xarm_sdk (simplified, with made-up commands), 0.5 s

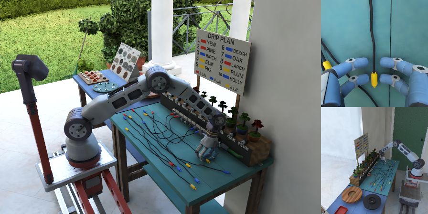R -10 -559 0, 1 20 -98, -9 -98 -20, 20, tips 19 -19 131, 18 18 129, -18 18 130, -18 -19 130. Base. Camera -831 299 915, 73 -50 -46, -56 -83 0
arm.set_servo_cartesian([-9.7, -558.5, 0.1, -168.3, 0.4, -5.0])
arm.set_gripper_position(137)
arm.move_thumb(18.5, -18.6, 130.5)
arm.move_index(18.4, 17.7, 129.4)
arm.move_middle(-18.4, 17.5, 129.7)
arm.move_ring(-18.4, -19.0, 130.3)
base.move(0.0, 0.0, 0.0)

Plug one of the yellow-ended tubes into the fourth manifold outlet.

arm.set_servo_cartesian([-9.1, -557.3, -1.9, -168.4, 0.4, -5.1])
arm.set_gripper_position(74)
arm.move_thumb(18.5, -13.5, 130.5)
arm.move_index(18.4, 13.7, 130.4)
arm.move_middle(-18.4, 13.5, 130.7)
arm.move_ring(-18.4, -14.0, 130.3)
